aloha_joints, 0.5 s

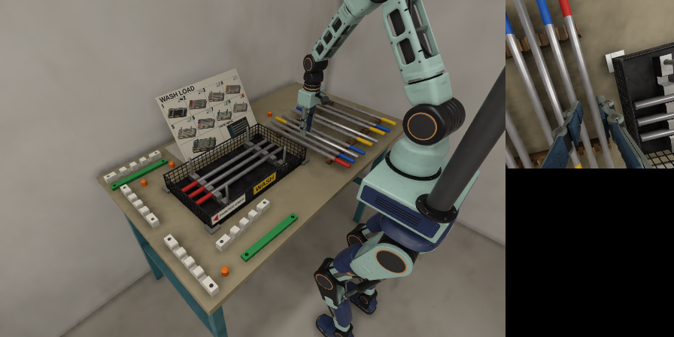R joints 10 33 -3 112 4 34 -16, 472 -96 108, 0 1 -100, -1 100 1, 27. Torso joints 401. Base. Camera -90 765 752, 55 -53 -65, -70 -71 -1
[0.171, 0.582, -0.056, 1.961, 0.063, 0.601, -0.277, 0.20, 0.401, 0.000, 0.000, 0.000]

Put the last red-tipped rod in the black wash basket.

[0.171, 0.620, -0.052, 1.961, 0.066, 0.562, -0.278, 0.20, 0.401, 0.000, 0.000, 0.000]
